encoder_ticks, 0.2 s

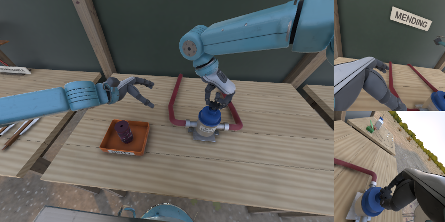R joints 123 5 -124 77 117 -105 171, 485 -132 196, 0 0 -100, -37 -93 0, 18, tips 15 23 124, 15 68 125, 7 44 67. L joints 74 62 -77 128 32 -39 118, 505 109 202, 17 -80 -57, -98 -20 -1, 96, tips 15 12 123, 21 -106 124, 4 -106 126. Torso joints 290. Base. Camera 152 9 522, 65 7 -76, 11 -99 0
3443,2101,640,2926,3385,855,3991,18,15,23,124,15,68,125,7,44,67,2894,2751,1167,3506,2416,1602,3389,96,15,12,123,21,-106,124,4,-106,126,290,0,0,2048

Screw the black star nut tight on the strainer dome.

3443,2101,640,2931,3375,859,3979,20,15,22,124,15,70,125,7,44,66,2895,2751,1167,3505,2416,1602,3389,96,15,13,124,21,-106,125,4,-105,126,290,0,0,2048
